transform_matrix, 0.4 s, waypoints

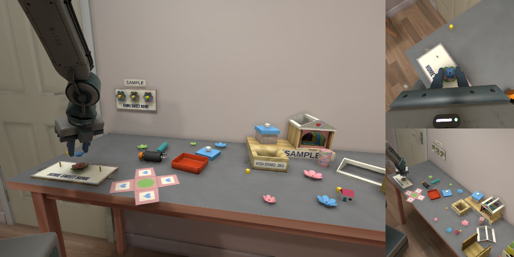R 470 -74 69, 41 29 -86, 59 -81 1, 29. Base. Camera -142 -286 294, 94 -23 -26, -23 -97 2
matrix: 0.696 0.587 0.413 0.470 0.509 -0.809 0.293 -0.074 0.506 0.006 -0.862 0.069; gripper: 0.029
base: 0.000 0.000 0.000

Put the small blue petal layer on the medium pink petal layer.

matrix: 0.692 0.597 0.406 0.465 0.516 -0.802 0.300 -0.072 0.505 0.003 -0.863 0.055; gripper: 0.027
